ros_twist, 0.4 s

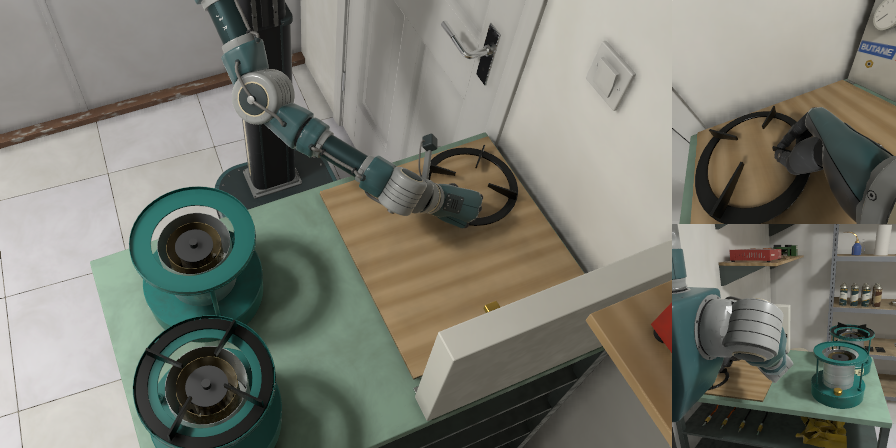R 569 220 35, -44 46 -77, 70 72 3, 0, tips 15 40 124, 17 52 125, 6 44 65, -9 40 58, -21 40 53. Base. Camera 1228 -382 1212, -50 23 -84, 38 92 3

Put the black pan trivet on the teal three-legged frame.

twist: {linear: {x: 0.001, y: -0.002, z: 0.033}, angular: {x: 0.00, y: 0.00, z: -0.07}}
gripper: {position: 0.000}
thumb: {thumb_x: 0.000, thumb_y: 0.000, thumb_z: 0.000}
index: {index_x: 0.000, index_y: 0.000, index_z: 0.000}
middle: {middle_x: 0.000, middle_y: 0.003, middle_z: -0.004}
ring: {ring_x: -0.001, ring_y: 0.008, ring_z: -0.006}
little: {little_x: 0.000, little_y: 0.000, little_z: 0.000}
cmd_vel: {linear: {x: 0.000, y: 0.000}, angular: {z: 0.000}}
